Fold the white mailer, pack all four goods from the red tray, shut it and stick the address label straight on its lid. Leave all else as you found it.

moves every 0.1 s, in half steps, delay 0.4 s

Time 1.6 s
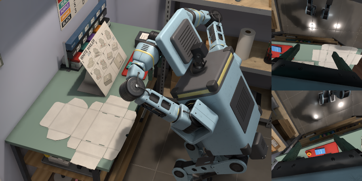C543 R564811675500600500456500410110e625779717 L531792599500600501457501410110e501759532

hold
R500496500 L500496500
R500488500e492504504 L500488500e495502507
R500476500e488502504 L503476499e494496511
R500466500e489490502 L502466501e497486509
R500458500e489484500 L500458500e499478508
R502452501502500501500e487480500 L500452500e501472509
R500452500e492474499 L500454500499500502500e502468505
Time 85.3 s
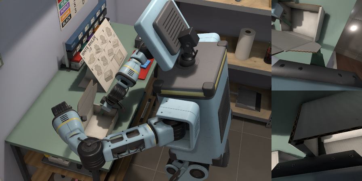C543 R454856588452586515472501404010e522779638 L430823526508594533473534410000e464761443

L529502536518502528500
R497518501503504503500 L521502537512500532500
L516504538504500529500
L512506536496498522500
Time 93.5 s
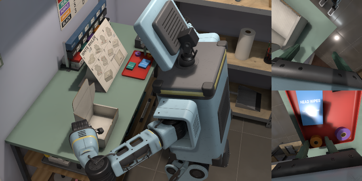C543 R527855724503600505405501531053e576766672 L446838504503599516516515403110e473765426

R498494499
R497454497499500502494
R494412487
R481416453500490500500
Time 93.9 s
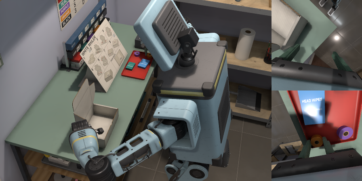C543 R528855724503600505405501531040e576766672 L446838504503599516516515403110e473765426

R469448416498478499500
R458474398498468499500
R457488391498460499500e508486501
R457494389498458499500
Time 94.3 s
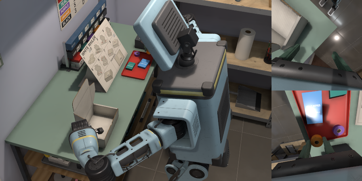C543 R526841719502600505404500528040e583759674 L446838504503599516516515403110e473765426

R457494389497458501500
R458496387498456499500
R457492389498456499500
R457492389498458499500
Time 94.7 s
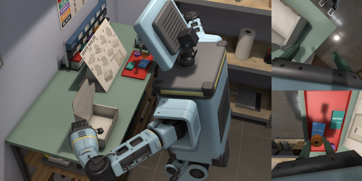C543 R516837696501600506400501500040e587756674 L446838504503599516516515403110e473765426

R457494389498458499500e452496498
R457494389497456501500
R457492389497456501500
R457492389498458499500
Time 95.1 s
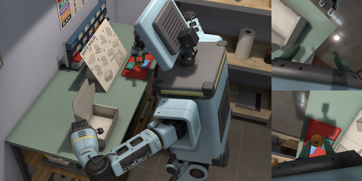C543 R507836672499600505405501468040e581757674 L446838504503599516516515403110e473765426

R457494389500458500500
R457494389500458500500e423498478
R457492391498458499500e420496473
R457492391497456501500e417500466
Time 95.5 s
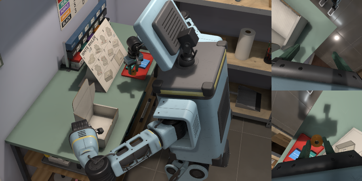C543 R498834647498600504421501439040e568757672 L446838504503599516516515403110e473765426

R457494389497456501500
R454494392498458499500
R450496392500460500500
R446500396500472500500
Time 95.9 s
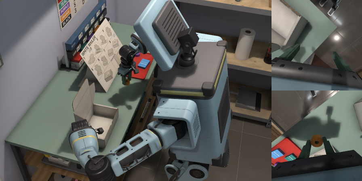C543 R489833623497600503445501416040e550757666 L446838504503599516516515403110e473765426

R441502398499486502500
R439502399e425506420
R440504400
R443510405500500500500
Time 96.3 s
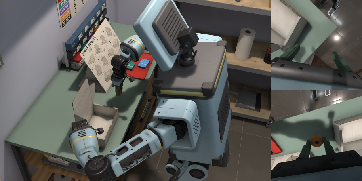C543 R478832599497600502471501404040e531758653 L446838504503599516516515403110e473765426

R450518414
R470510449
R491502484
R499500502
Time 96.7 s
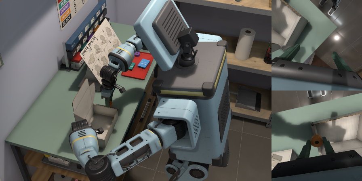C543 R465833577497600502473501404040e515761634 L446838504503599516516515403110e473765426

hold
R499506502
R499536502
R501568503
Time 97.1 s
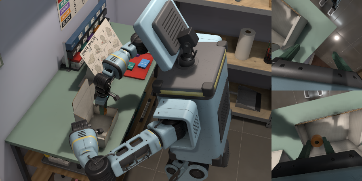C543 R461835571496600502473501404040e512762628 L446838504503599516516515403110e473765426

R501582503
R501578503
R502558501
R503536499499500502514
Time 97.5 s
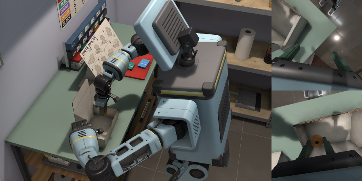C543 R461842571496600502473501404040e512767627 L446838504503599516517515403110e473765426

R501516498
R500506500
hold
R500492500
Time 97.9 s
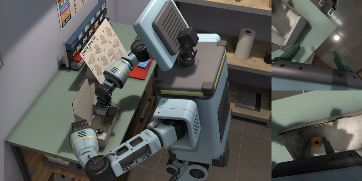C543 R461855571496600502473500404045e513774624 L446838504503599516516515403110e473765426

R497452501
R499410504
R508396513
R519410530
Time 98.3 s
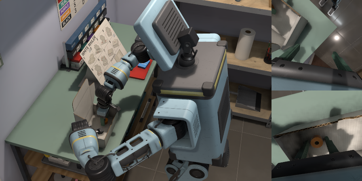C543 R461856571496600501473500404054e513774624 L446838504503599516516515403110e473765426

R537442558
R552474580
R558494591
R558500593502502501540e567484579
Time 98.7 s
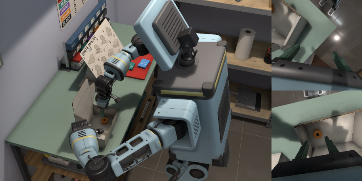C543 R463836574495600501473500404054e514763632 L446838504503599516516515403110e473765426

R555502594501504503540e573484573
R548502598502504505540
R542504602502504505534
R542506602502504505500
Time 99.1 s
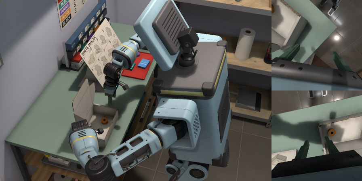C543 R475832593495600502472500404061e527759649 L446838504503599516516515403110e473765426

R539504603502504505500
R537504603502504505500
R537504603504504506500
R540504602504504506500e585490529
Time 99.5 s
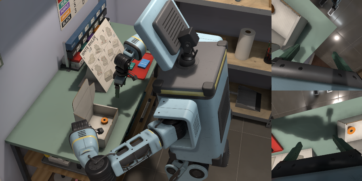C543 R483833612491600503469500405109e540757660 L446838504503599516516515403110e473765426

R539504603502504505500
R537504603502506505500
R539502603504506506500
R539504603504504506500
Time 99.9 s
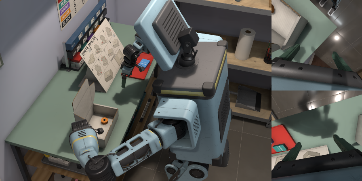C543 R493834638486599506466501406109e565756671 L446838504503599516516515403110e473765426

R539504603502504505500
R538504601502504505500
R538504601502504507500
R537504603502504507500
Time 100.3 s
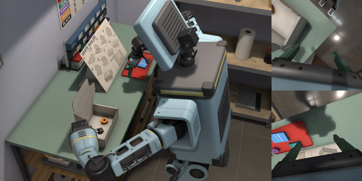C543 R500834658482598508463501407109e579756674 L446838504503599516516515403110e473765426

R539504603504506506500
R539508599504506506500
R531530579502504505500
R522554557502504505500
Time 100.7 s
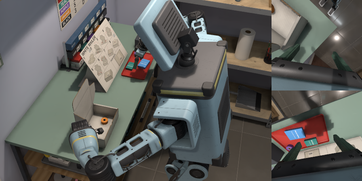C543 R510836683477597509460500408109e595756673 L446838504503599516516515403110e473765426

R511550529
R504530508
R501512498
hold
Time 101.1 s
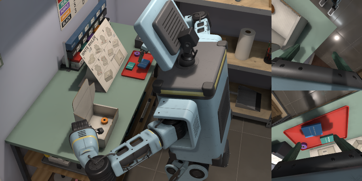C543 R516840699474596512457500410109e599756673 L446838504503599516516515403110e473765426

hold
R505524498e491496501
R511546493500502500500
R508546496
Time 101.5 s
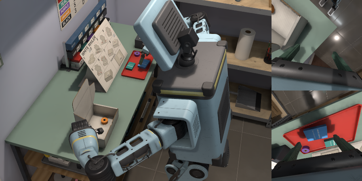C543 R517846702473596513456500410109e597758673 L446838504503599516516515403110e473765426

R505538498500500500469
R500520500
hold
hold
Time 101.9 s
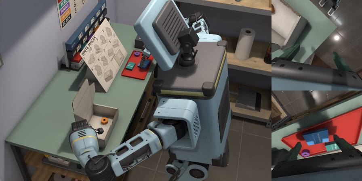C543 R518852701474596513456500410109e596758673 L446838504503599516516515403110e473765426

R499492497
R496448494
R490406486
R480414448
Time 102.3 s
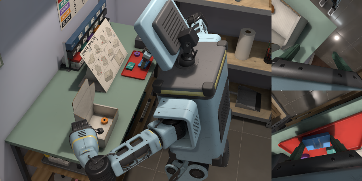C543 R519856701473595513456500410083e594759673 L446838504503599516516515403110e473765426

R467448409500498500500
R457474391500496500500
R454486386500494500500
R455490382498494499500
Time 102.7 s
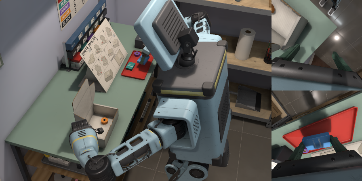C543 R517843698473595513456500410083e598757673 L446838504503599516516515403110e473765426

R457490383498494499500e443498505
R457490383500494500500
R455488384499494502500
R455490382497494501500
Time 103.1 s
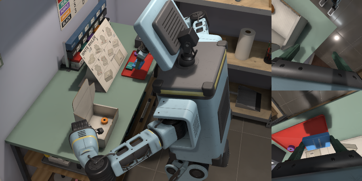C543 R507837671473595513459500409083e594756674 L446838504503599516516515403110e473765426

R457490384
R457490384500496500500e399504480
R455490382500494500500e393502472
R455488384500494500500e392506463
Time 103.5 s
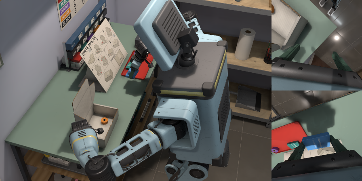C543 R499835648472595511463500407083e582756674 L446838504503599516516515403110e473765426

R457492384498494499500e393510455
R455494384498494499500e394510445
R452496385499494502500e398512435
R450500384499494502500e404512425
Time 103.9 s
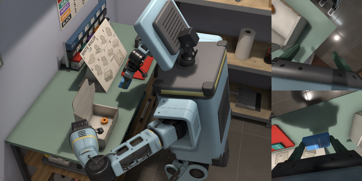C543 R488833620472595511467501406083e555758668 L446838504503599516516515403110e473765427

R452504385498494499500
R450502384
R452504385500498500500
R452502387
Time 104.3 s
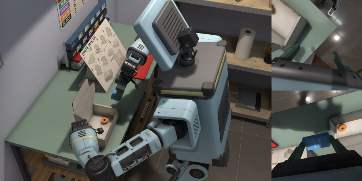C543 R479832597471595509470500405083e537760658 L446838504503599516516515403110e473765426

R452502387
R453510389
R459516402
R476512442
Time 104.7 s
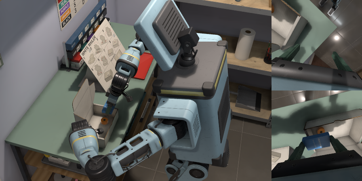C543 R467833569472596509472501404083e515764633 L446838504503599516516515403110e473765427

L500500500
hold
hold
hold
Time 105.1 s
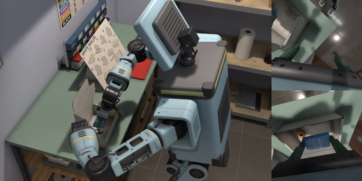C543 R459835549472596509472501404083e507767613 L446838504503599516516515403110e473765427

hold
R500536500
R502572501
R502586501
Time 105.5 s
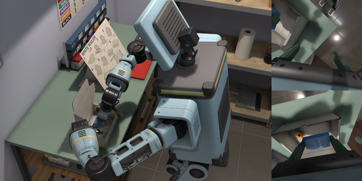C543 R459835549471595508473500404083e507767613 L446838504503599516516515403110e473765426

R500578500
R503560499
R503536499500500500514
R500516500
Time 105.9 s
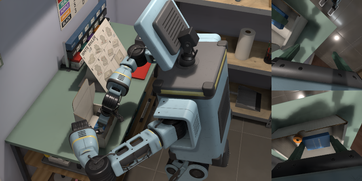C543 R459845549472596508472500404083e508772612 L446838504503599516516515403110e473765426

hold
hold
R500490500
R500450500
